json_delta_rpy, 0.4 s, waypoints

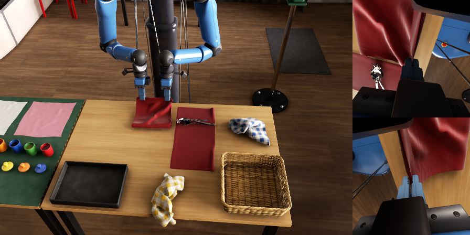R 270 -68 70, 21 0 -98, 98 0 21, 8. L 269 65 70, 21 0 -98, -98 0 -21, 3. Base. Camera 1457 268 1156, -69 -9 -72, -10 99 -3

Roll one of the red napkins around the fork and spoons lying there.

{"right": {"position": {"x": -10.8, "y": 0.5, "z": -4.4}, "rotation": {"roll": 0.1, "pitch": 0.5, "yaw": 0.0}}, "left": {"position": {"x": -11.1, "y": -0.4, "z": -4.2}, "rotation": {"roll": -0.1, "pitch": 0.2, "yaw": -0.1}, "grip": 0.04}, "base": {"forward": 0.0, "left": -0.1, "turn_left": 0.0}}
